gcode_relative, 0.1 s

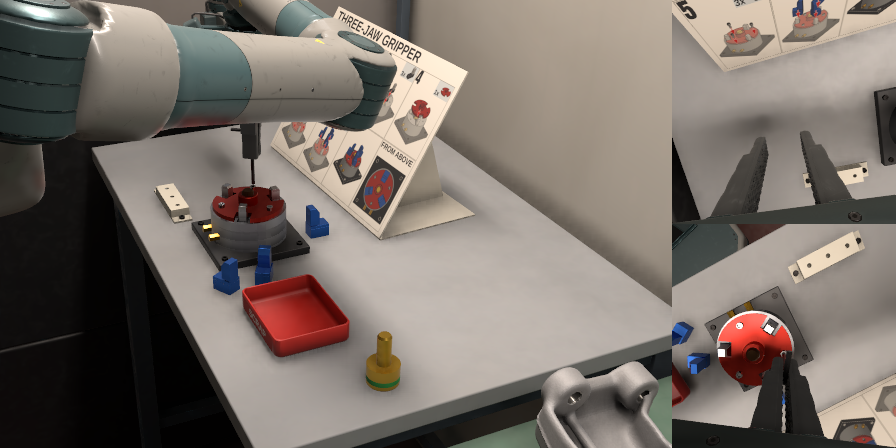R 548 180 143, 0 0 -100, 73 68 0, 4. L 629 379 147, 0 0 -100, -27 -96 0, 39. Base. Camera -148 -961 735, 53 70 -48, 80 -60 1

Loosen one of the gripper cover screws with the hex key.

T1 G91 G1 X0.9 Y-0.1 Z-1.7 A-0.1 B0.2 C3.2 S0.0
